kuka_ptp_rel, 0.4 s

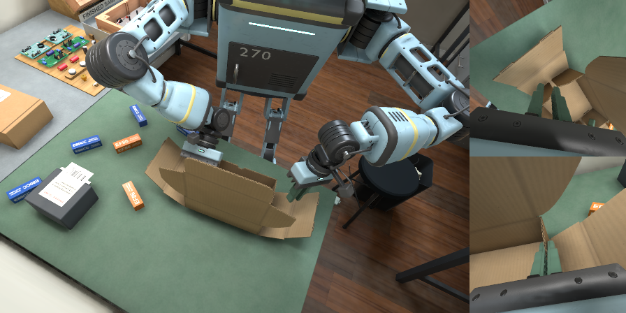R joints 115 19 -143 127 -162 91 -34, 451 -177 50, 80 -17 -58, -21 -98 -1, 2. L joints 105 37 -94 111 75 -72 104, 477 107 127, 18 -18 -97, 44 -87 24, 16. Torso joints 452. Base. Camera 839 -95 777, -58 4 -82, -10 99 12

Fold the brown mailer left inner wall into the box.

R: PTP_REL {A1 -0.36, A2 -0.07, A3 -0.10, A4 -0.30, A5 -0.11, A6 -0.16, A7 0.07}
R: GRIP(0.0)
L: PTP_REL {A1 -1.19, A2 8.32, A3 1.87, A4 -6.69, A5 6.07, A6 9.71, A7 -47.51}
SET_torso({t1 1.3})
